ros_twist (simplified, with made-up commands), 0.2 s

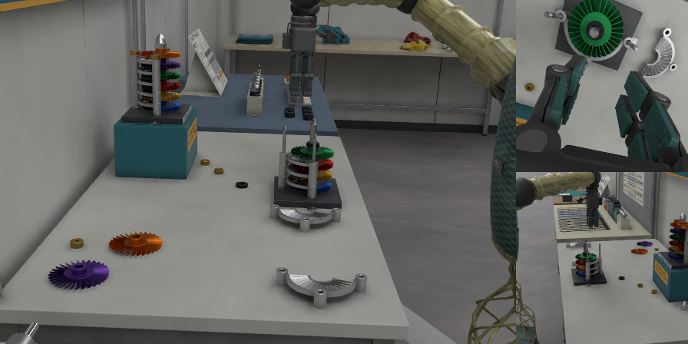R 604 -297 294, 0 0 -100, -5 100 0, 47. Base. Camera 674 1319 579, 2 -95 -30, -100 -3 3

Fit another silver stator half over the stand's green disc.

twist: {linear: {x: 0.004, y: 0.003, z: -0.003}, angular: {x: 0.00, y: 0.00, z: 0.00}}
gripper: {position: 0.047}
cmd_vel: {linear: {x: 0.214, y: 0.008}, angular: {z: 0.39}}
